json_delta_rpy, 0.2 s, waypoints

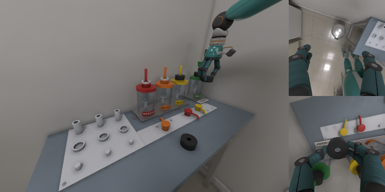R 296 -651 182, 0 0 -100, 38 93 0, 44, tips 0 -30 144, 12 32 146, -12 31 146. L 489 290 369, 0 0 -100, 0 -100 0, 126, tips 0 75 145, 12 -74 147, -12 -74 147. Base. Head -45 24. Camera 173 -65 296, 65 -64 -41, -70 -71 0

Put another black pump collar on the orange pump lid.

{"right": {"position": {"x": 34.0, "y": 34.6, "z": 28.2}, "rotation": {"roll": 0.4, "pitch": 0.4, "yaw": 15.5}, "grip": 0.23, "thumb": {"thumb_x": 0.0, "thumb_y": 29.0, "thumb_z": -11.0}, "index": {"index_x": 0.0, "index_y": -26.5, "index_z": -7.6}, "middle": {"middle_x": 0.0, "middle_y": -25.6, "middle_z": -7.6}}, "left": {"position": {"x": 0.1, "y": 0.1, "z": -0.1}}, "base": {"forward": -0.1, "left": 0.0, "turn_left": 0.0}, "head": {"pan": 0.1, "tilt": 0.1}}
